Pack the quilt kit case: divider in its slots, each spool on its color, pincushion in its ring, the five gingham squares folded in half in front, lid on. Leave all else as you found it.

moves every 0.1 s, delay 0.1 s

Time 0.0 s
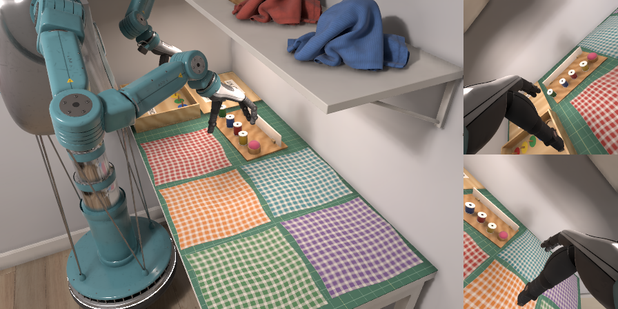C536 R492639475500600500591500541096t515488623i521606624m504606625e421594411 L444644560500600500409500459096t515512623i521394624m504394625e414581622

hold
B500497500
B499488500
B499476500
B498465500
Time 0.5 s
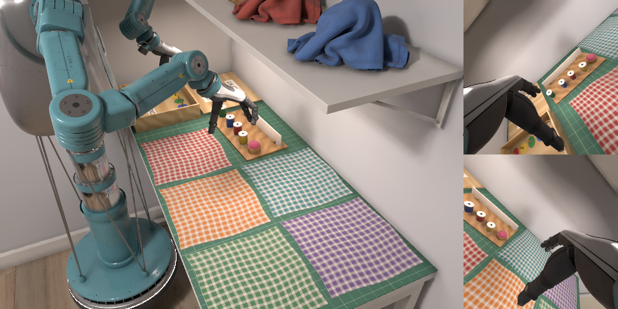C536 R494639471500600500591500541096t515488623i521606624m504606625e423594406 L446644556500600500409500459096t515512623i521394624m504394625e416581617

B498455500
B498447500
B497441500
B497438500
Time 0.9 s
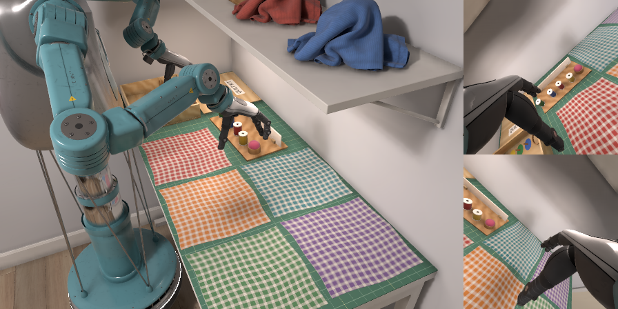C536 R502639449500600500591500541096t515488623i521606624m504606625e431594385 L454644535500600500409500459096t515512623i521394624m504394625e424581596

B497436501
B497436501
B497438500
B497443500
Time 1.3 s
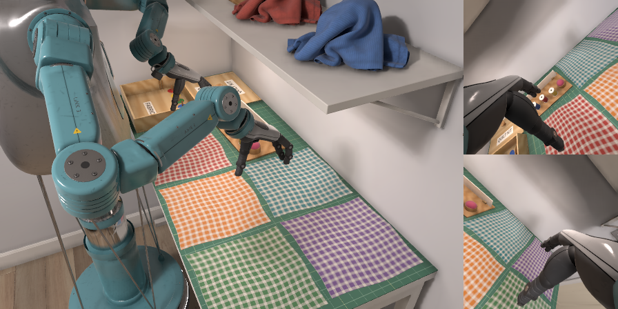C536 R513640423500600500591500541096t515488623i521606624m504606625e441594359 L464644508500600500409500459096t515512623i521394624m504394625e434581570

B497450500
B498458500
B499468500
B499479500
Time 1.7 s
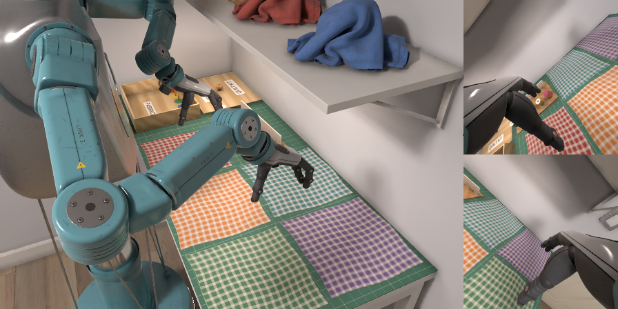C536 R520640405500600500591500541096t515488623i521606624m504606625e448594341 L471644490500600500409500459096t515512623i521394624m504394625e441581552

B499491500
hold
hold
hold
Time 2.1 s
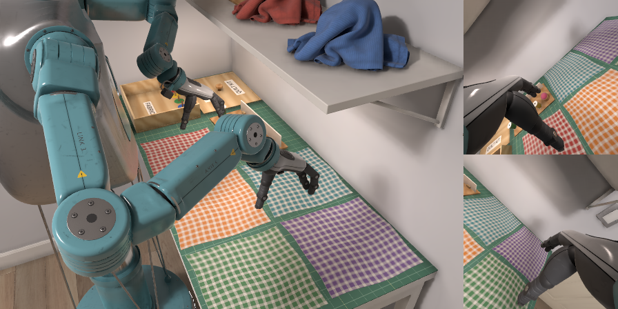C536 R520639403500600500591500541096t515488623i521606624m504606625e449594339 L472644489500600500409500459096t515512623i521394624m504394625e442581550

hold
hold
hold
hold
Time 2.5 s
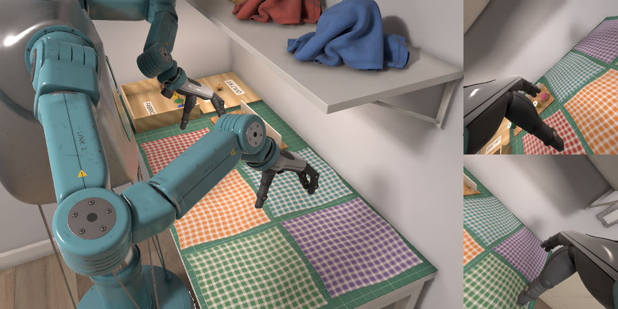C536 R520639403500600500591500541096t515488623i521606624m504606625e449594339 L472644489500600500409500459096t515512623i521394624m504394625e442581550

hold
L504502507t500499500i500501500m500502500
L508505515t500493501i500507501m500507500
L513508523t500489501i500512501m500512500
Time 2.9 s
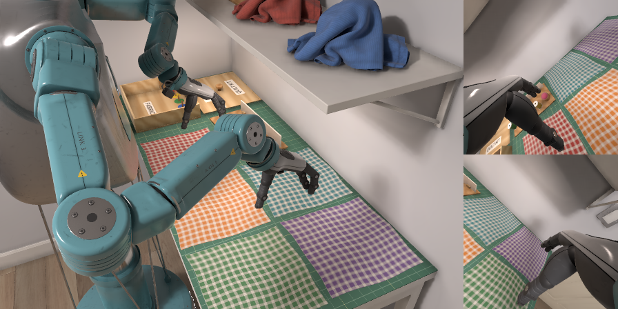C536 R520639403500600500591500541096t515488623i521606624m504606625e449594339 L474645491500600500409500459096t515510624i521397625m504396625e441581552

L516509527500499500500t500485501i500514501m500512500
L517510530t500487500i500512500m500512500
L518511532t500488500i500511500m500512500e487496518
L519512534t500487500i500511500m500512500e487496517
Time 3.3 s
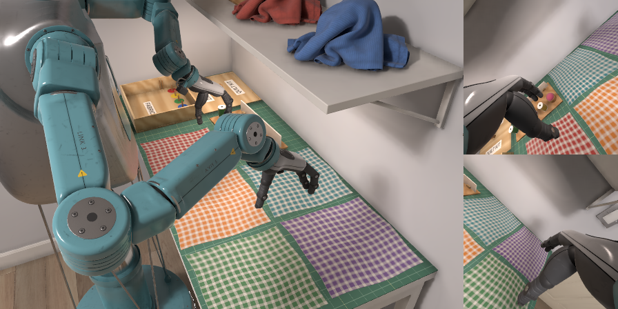C536 R520639403500600500591500541096t515488623i521606624m504606625e449594339 L481650503499600500409500459065t515493624i521414626m504412625e436580560

L519511534500499499500t500487500i500512500m500512500e488499514
L518511533t500489500i500512500m500512500e488500513
L518511533t500491500i500505500m500507500e490501510
L519511533t500498500i500505500m500505500e491501509
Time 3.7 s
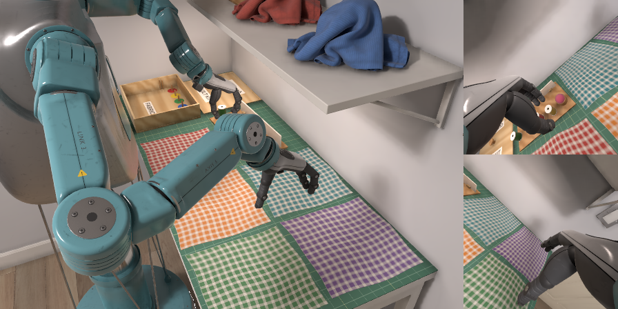C536 R520639403500600500591500541096t515488623i521606624m504606625e449594339 L490654517500600500409500458038t515480624i521427626m504426625e431580565

L519512533500499500500t500498500m500503500e492503507
L519511533t500498499i500504499e494502505
L519511533t500491498i500508498m500504499e495502504
L519511533t500499500i500501500m500501500e496503503
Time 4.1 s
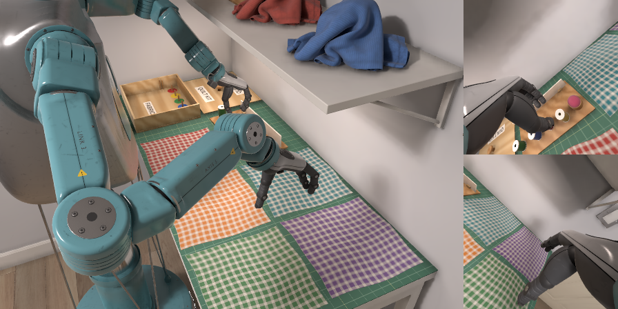C536 R520639403500600500591500541096t515488623i521606624m504606625e449594339 L498659531500600500410500457030t515476624i521432625m504430625e429581568

L518512533500499499500t500495500i500503500m500502500e498504501
L518513532t500503501i500496501m500499500
L519514531500499500500m500499500
L519517529
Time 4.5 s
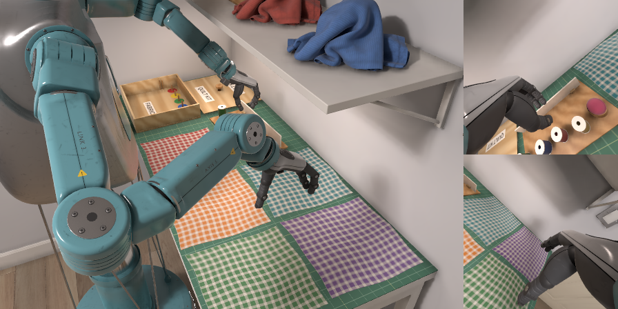C536 R520639403500600500591500541096t515488623i521606624m504606625e449594339 L507665544500600500410500456029t515475624i521431625m504430625e429583567

L519519526t500502500
L516521522
L514519517
L511516513
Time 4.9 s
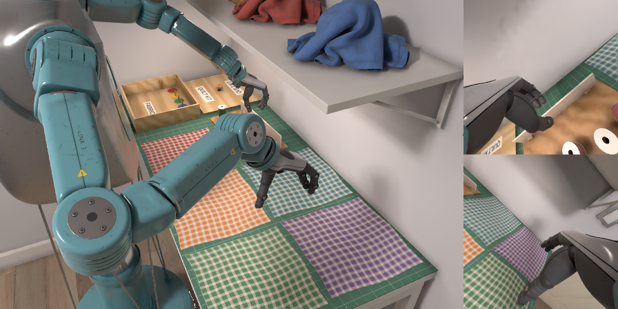C536 R520639403500600500591500541096t515488623i521606624m504606625e449594339 L514673553499600500410499456032t515477624i521430625m504430625e431589562

L508512509
L505506505
hold
hold
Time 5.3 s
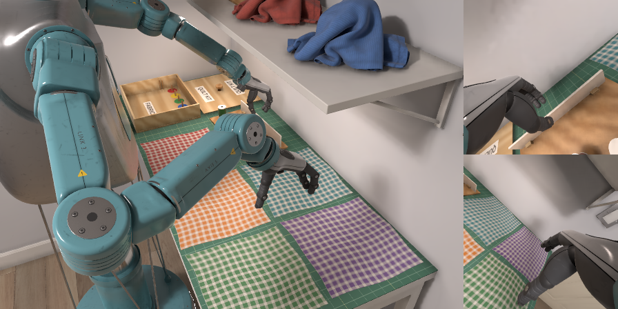C536 R520639403500600500591500541096t515488623i521606624m504606625e449594339 L517676556500600500410500456032t515477624i521430625m504430625e433591559

hold
L500507500
L501515500
L501519500e505510488
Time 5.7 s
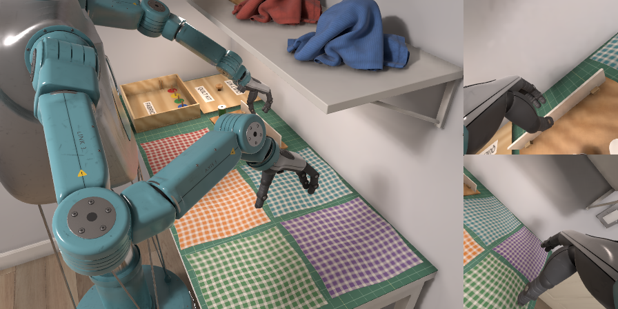C536 R520639403500600500591500541096t515488623i521606624m504606625e449594339 L517679556500600500410500456032t515477624i521430625m504430625e433594557

L501519500
L501516500
L501514500
L500508501
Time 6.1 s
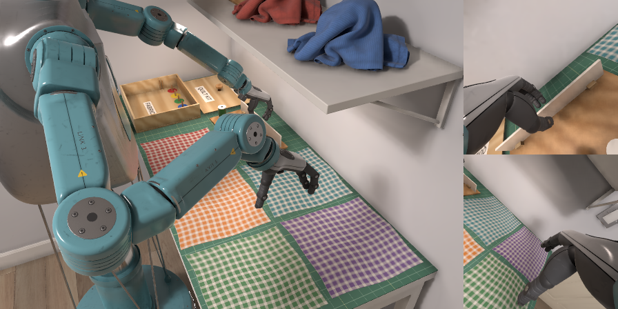C536 R520639403500600500591500541096t515488623i521606624m504606625e449594339 L517686556500600500410500456032t515477624i521430625m504430625e435598552

hold
L500500500500500499500
L500500500
hold
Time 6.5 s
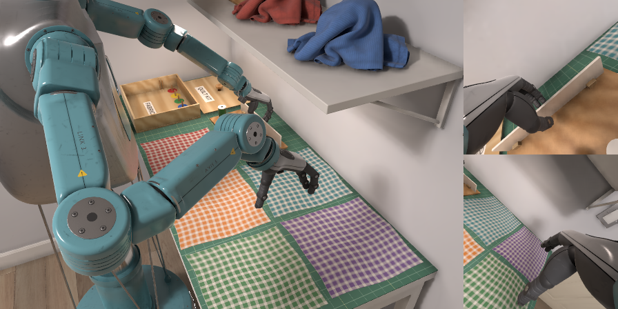C536 R520639403500600500591500541096t515488623i521606624m504606625e449594339 L517687556501600500410500456032t515477624i521430625m504430625e434599552

hold
Lt500495500i500505500m500505500
L501500501500500501500
Li500505500m500505500
Lt500496500i500505500m500505500
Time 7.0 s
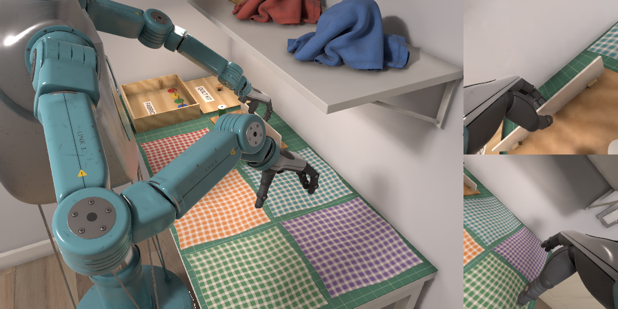C536 R520639403500600500591500541096t515488623i521606624m504606625e449594339 L517687556500600500410500456023t515472624i521435625m504434625e435599551

Li500505500m500505500
Lt500496500i500505500m500505500
Lt500496500i500505500m500505500
Lt500496500i500505500m500505500
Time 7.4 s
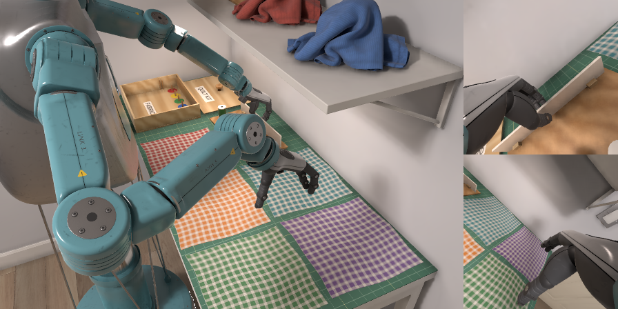C536 R520639403500600500591500541096t515488623i521606624m504606625e449594339 L517687556500600500410500456013t515468624i521441626m504440625e435599551

Lt500496500i500506500m500505500
Lt500496500i500506500m500505500
Lt500496500i500506500m500505500
Lt499496500m500505500
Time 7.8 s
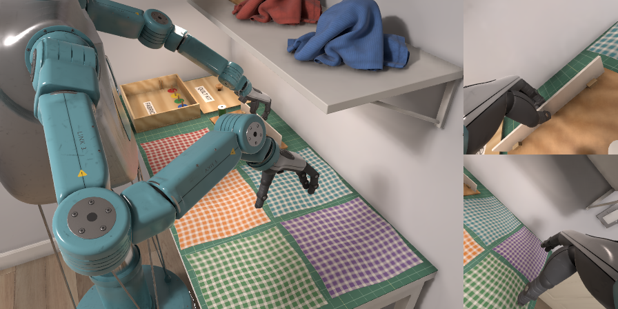C536 R520639403500600500591500541096t515488623i521606624m504606625e449594339 L517687556500600500410500456003t516464624i521447626m504446626e435599551

Lt500496499i500504498m500501499
L499497500t501488496i499508496m500502498
L499490500t502480492i499512494m500504497
L500481500t502480492i499513494m500506497
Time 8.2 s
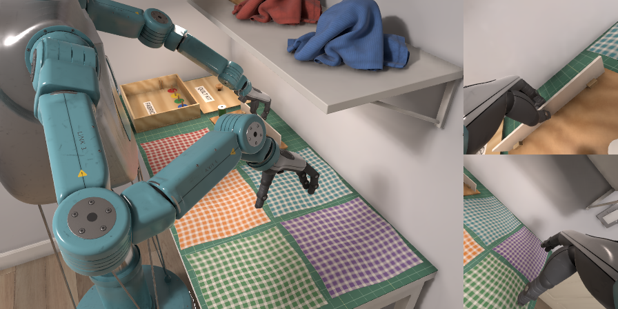C536 R520639403500600500591500541096t515488623i521606624m504606625e449594339 L517685556500600500410500456000t515463624i521448625m504447625e434597553

L501474500t502480492i498515494m501507497
L498469501
L492466504e491473524
L484470508
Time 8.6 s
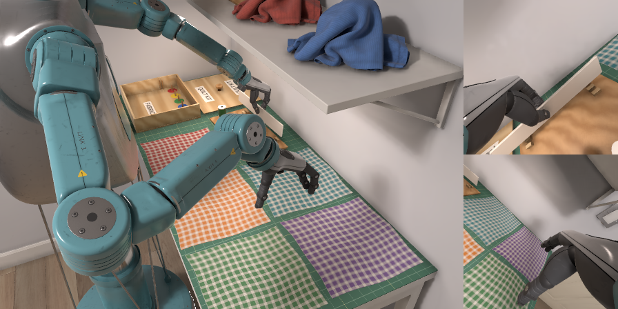C536 R520639403500600500591500541096t515488623i521606624m504606625e449594339 L516673557500600500410500456000t515462624i518448626m505448625e432589561

L474481514500501500500
L467492518
L464497520
L464499519
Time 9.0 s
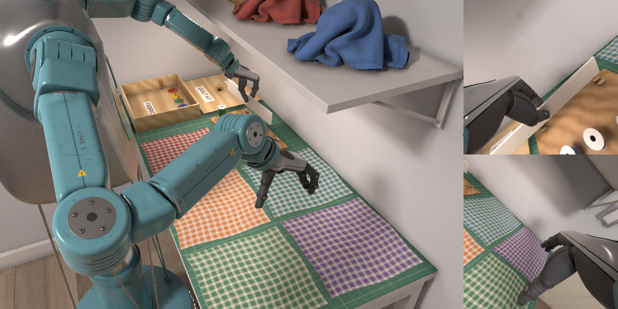C536 R520639403500600500591500541096t515488623i521606624m504606625e449594339 L504667564501600500410501457000t515462624i518448626m505448625e421583574

L464500519500501501500e471493520
L464501519e469492518
L464500519500501500500e467493517
L464500519
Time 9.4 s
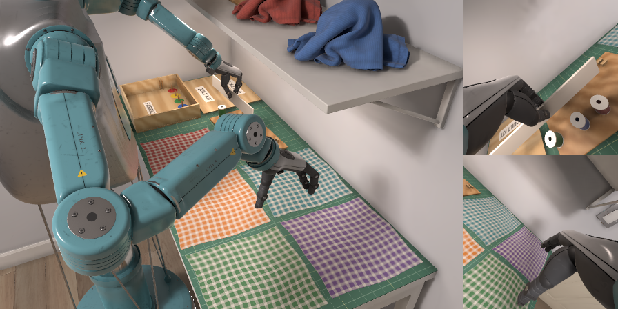C536 R520639403500600500591500541096t515488623i521606624m504606625e449594339 L489667573500600501409501458000t515462624i518448626m505448625e408580583

L464500520
L464500520500501501500i502516493
L464500519
L465500519
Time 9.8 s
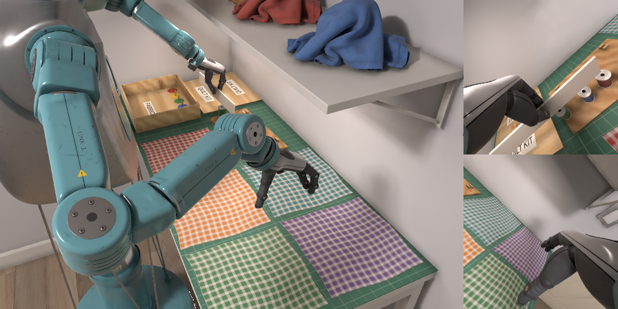C536 R520639403500600500591500541096t515488623i521606624m504606625e449594339 L474667581500600501409500459000t515462624i521448626m505447625e393579588

L464501519i499514494
L464501520500501500500
L464500520e468492502
L464500520
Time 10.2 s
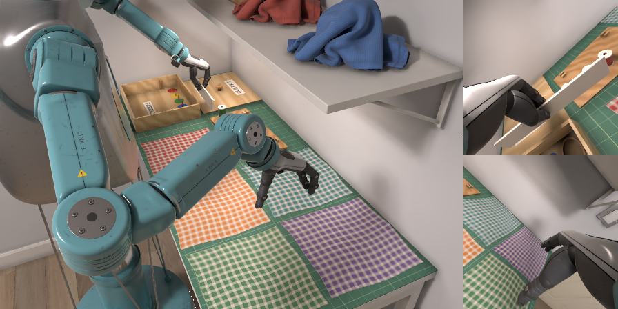C536 R520639403500600500591500541096t515488623i521606624m504606625e449594339 L459668590500600501409500460000t515462624i523449626m505447625e379576590

L465499519500501500500
L464500519
L464500519
L464500519
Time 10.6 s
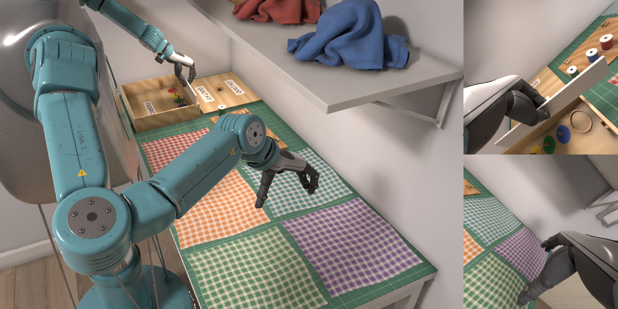C536 R520639403500600500591500541096t515488623i521606624m504606625e449594339 L444667599500600501408501460000t515462624i523449626m505447625e365574590

L465500519500501500500
L467501518
L471503516
L480507511t504480492i497513494
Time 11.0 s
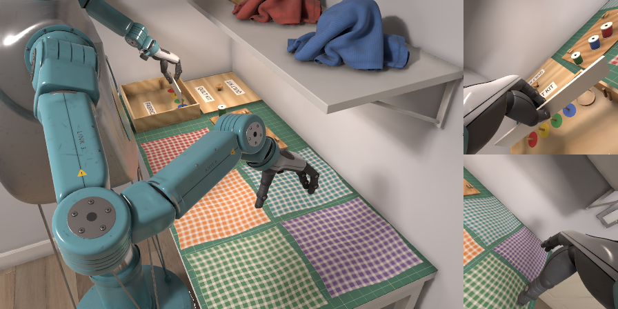C536 R520639403500600500591500541096t515488623i521606624m504606625e449594339 L431668607501600501408501461000t515462624i523449626m505447625e355572588

L490511506
L498511501499501501500
L500506500
L500502500500500500500
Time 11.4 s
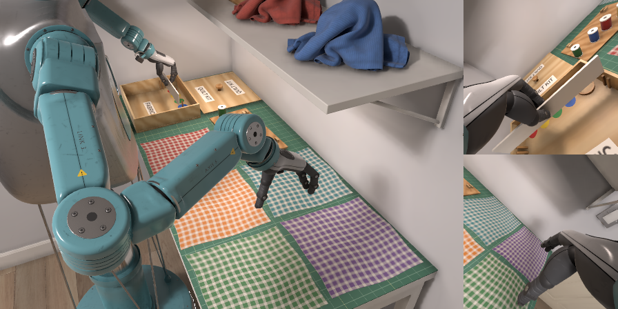C536 R520639403500600500591500541096t515488623i521606624m504606625e449594339 L429672609500600500407500462000t516462624i520448626m505447625e356573588

hold
hold
L500501500502500498500
L499502499503501495500
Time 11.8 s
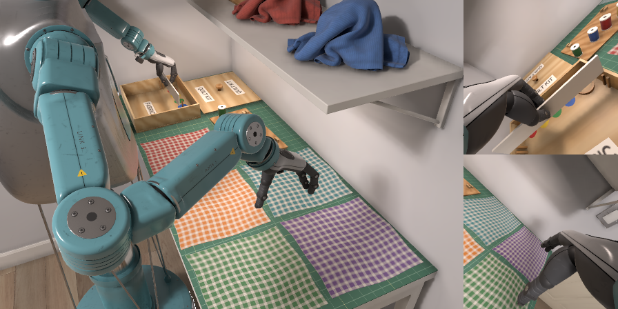C536 R520639403500600500591500541096t515488623i521606624m504606625e449594339 L429672609501600501408502462000t516462624i520448626m505447625e356573588

L498503498503501495500
L498502498502501495500
hold
hold
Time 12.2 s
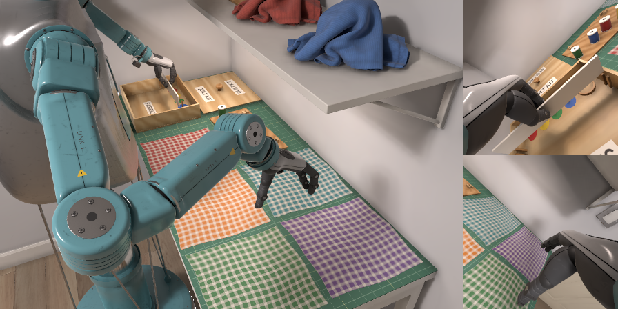C536 R520639403500600500591500541096t515488623i521606624m504606625e449594339 L428673608508600504407509463000t516462624i520448626m505447625e354574587

hold
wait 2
L500503500500500499500
L500505500500501499500
L499506500
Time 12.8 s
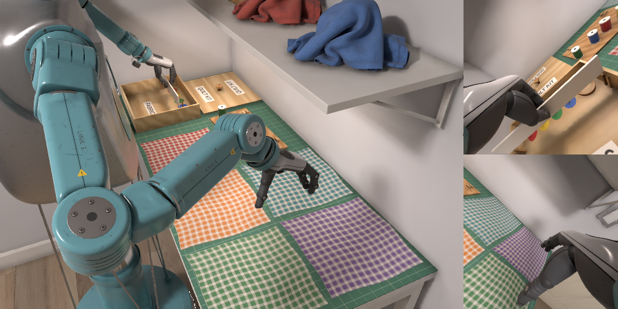C536 R520639403500600500591500541096t515488623i521606624m504606625e449594339 L428674608508600504407509463000t516462624i520448626m505447625e354575587

L499506500
L500506499
L501506500
L500506500
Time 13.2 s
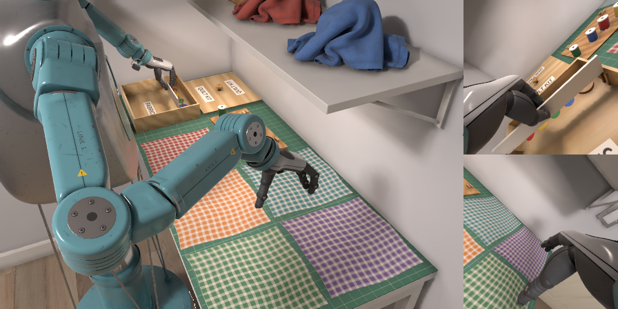C536 R520639403500600500591500541096t515488623i521606624m504606625e449594339 L428676608509600504407509464000t516462624i520448626m505447625e356577587

L500506500
L500506500
L500506500
L499506500
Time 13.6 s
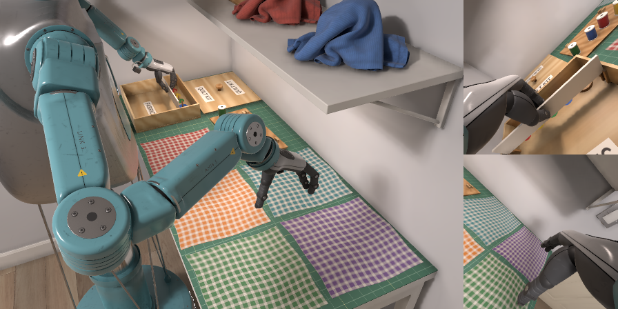C536 R520639403500600500591500541096t515488623i521606624m504606625e449594339 L428679608509600504407509464000t516462624i520448626m505447625e357578587

L500505500
L500506500
L500506500
L500506500
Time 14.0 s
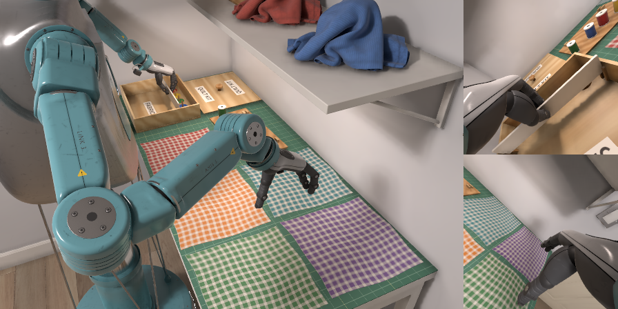C536 R520639403500600500591500541096t515488623i521606624m504606625e449594339 L428681608509600504407509464000t516462624i520448626m505447625e357580587

L500506500
L500506500
L500506500
L500506500
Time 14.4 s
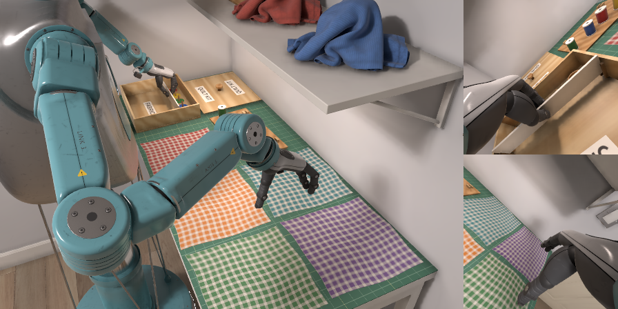C536 R520639403500600500591500541096t515488623i521606624m504606625e449594339 L428684608509600504407509464000t516462624i520448626m505447625e358582587

L500505500
L500506500
L500506500
L499506500
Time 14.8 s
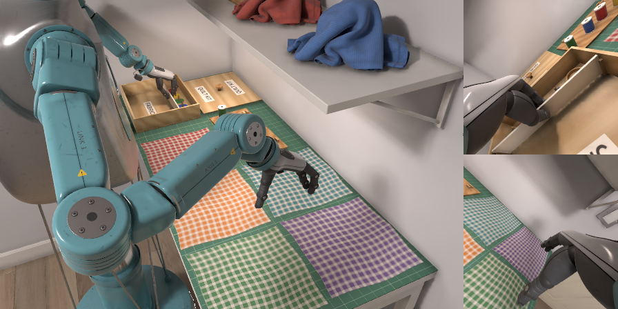C536 R520639403500600500591500541096t515488623i521606624m504606625e449594339 L428686608509600504407509464000t516462624i520448626m505447625e359585587

L500505500
hold
hold
L500500500
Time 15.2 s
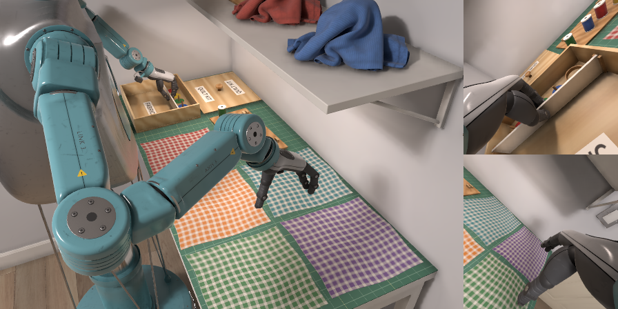C536 R520639403500600500591500541096t515488623i521606624m504606625e449594339 L428688608509600504407510464000t516462624i520448626m505447625e359585586

hold
hold
hold
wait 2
Lt502490497i500507497m500504498
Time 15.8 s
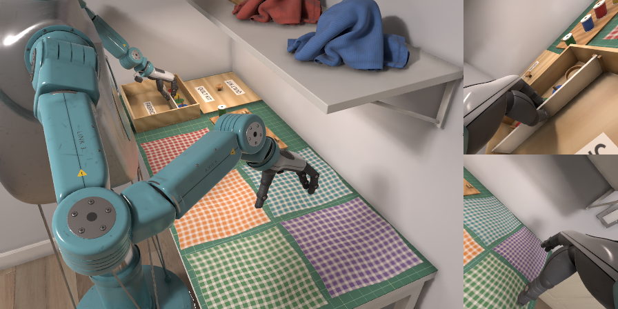C536 R520639403500600500591500541096t515488623i521606624m504606625e449594339 L428687608509600504407509464000t516462624i520448626m505447625e359585586

Lt500501500i500501500m500501500
Li500499500m500499500
Lt500501500i500498500m500498500
Lt500501500m500497500
Lt500502500i500497500m500497500
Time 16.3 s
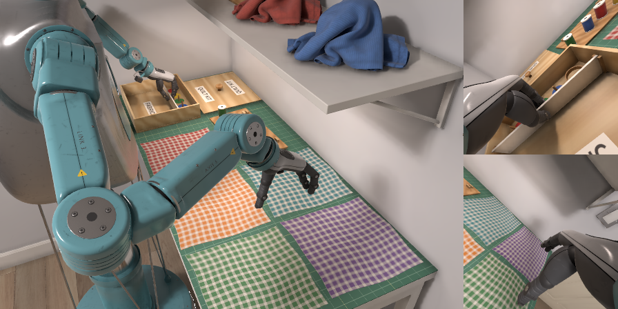C536 R520639403500600500591500541096t515488623i521606624m504606625e449594339 L428687608509600504407509464004t515464624i520446626m505446625e359585586

Lt500507500i500491500m500493500
Lt500506500i500492500
Lt500502500i500495500m499495500
Li501499500
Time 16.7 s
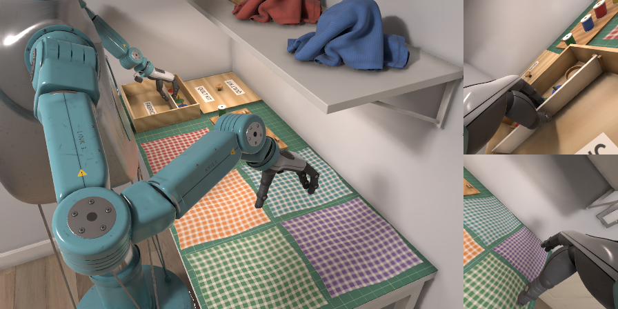C536 R520639403500600500591500541096t515488623i521606624m504606625e449594339 L428688608509600504407509464016t515470624i520438626m505439625e359585586

hold
hold
L500491500t500505500i500495500m500495500
L500481500t500510500i500489500m500489500
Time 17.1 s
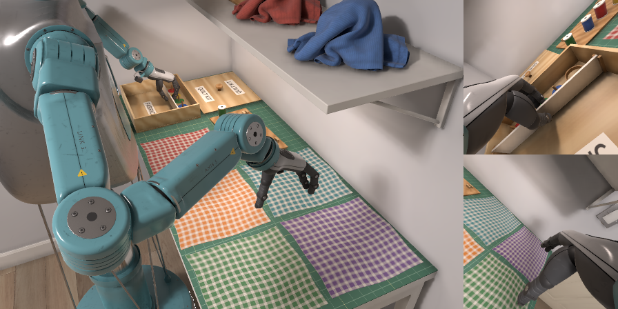C536 R520639403500600500591500541096t515488623i521606624m504606625e449594339 L428686608509600504407509464018t515470624i521437626m504437625e359584587

L501472500t500514500i500486500m500486500
L504469497
L512472491500499500500
L520478485500497500500
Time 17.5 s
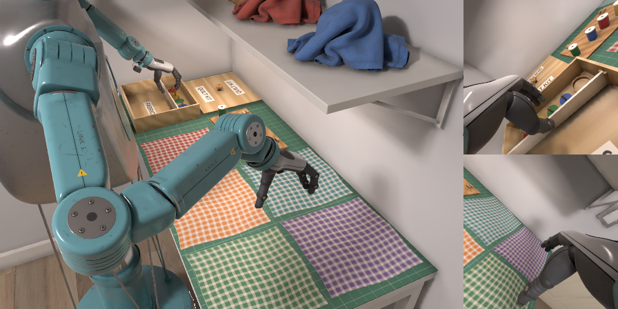C536 R520639403500600500591500541096t515488623i521606624m504606625e449594339 L430674607509600504407510463044t515483624i521423626m504423625e356576587

L527488480499495501500
L531496477499494502500
L533500476499493501500
L534500476499494501500
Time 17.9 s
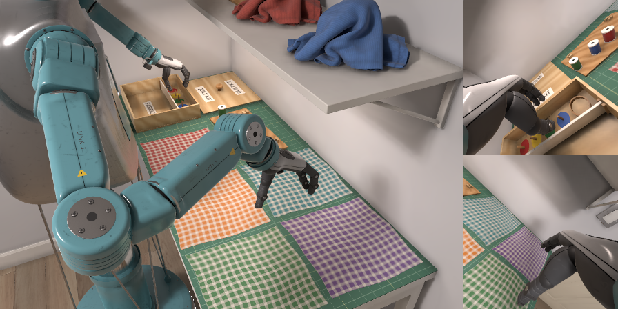C536 R520639403500600500591500541096t515488623i521606624m504606625e449594339 L442671597507600504411508456045t515483624i521423626m504423625e362577589

L534500476499494501500
L534500476499494501500
L534500476499494501500
L534500476499494501500
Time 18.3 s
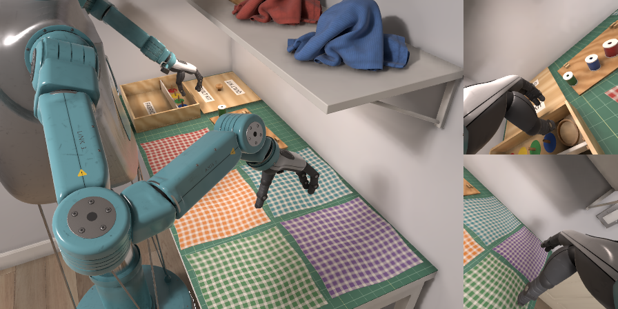C536 R520639403500600500591500541096t515488623i521606624m504606625e449594339 L456671586505600503415506448045t515484624i521423626m504423625e375582589

L534500476499494501500e537508498
L534500476499494501500e539507496
L535499476500494501500
L534500476500494501500
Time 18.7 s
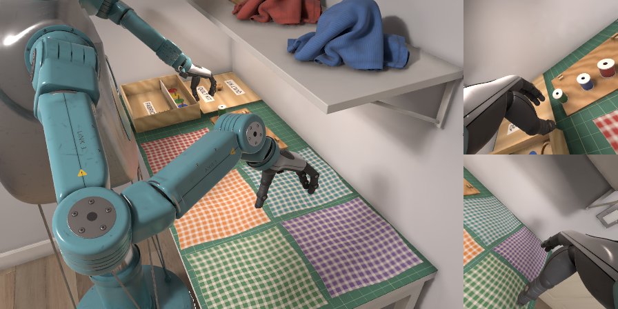C536 R520639403500600500591500541096t515488623i521606624m504606625e449594339 L470671575503600502420504440046t515484624i521423626m504423625e391586587

L534500476499494501500
L533500476499494501500
L532500477499494501500e537507484
L530502479499494501500e535506483
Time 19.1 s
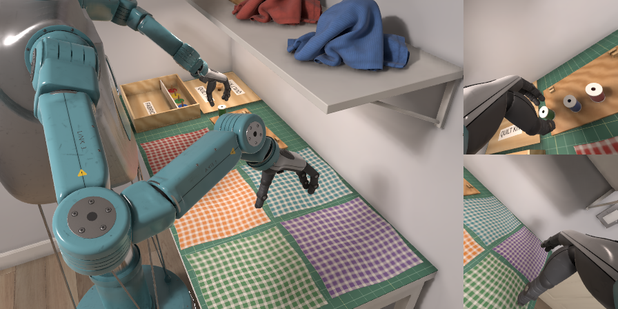C536 R520639403500600500591500541096t515488623i521606624m504606625e449594339 L483671565501600501425501433046t515484624i521423626m504423625e407590580

L524508484
L517516488500498500500
L508519494
L503516498
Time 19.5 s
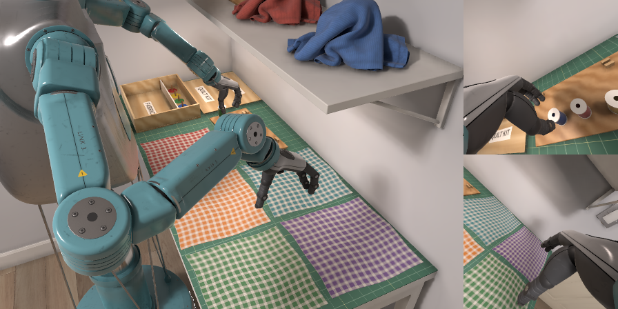C536 R520639403500600500591500541096t515488623i521606624m504606625e449594339 L491677559500600500428500430046t515484624i521423626m504423625e415595574

L500509501
hold
L500501500
hold
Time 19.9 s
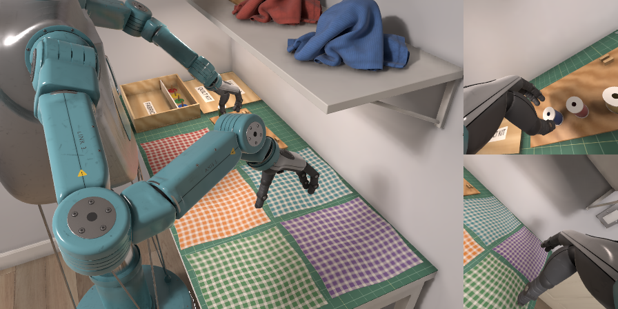C536 R520639403500600500591500541096t515488623i521606624m504606625e449594339 L491679559500600500428501430046t515484624i521423626m504423625e415596573

hold
L500506500
L500512500
L500515499
L499514500
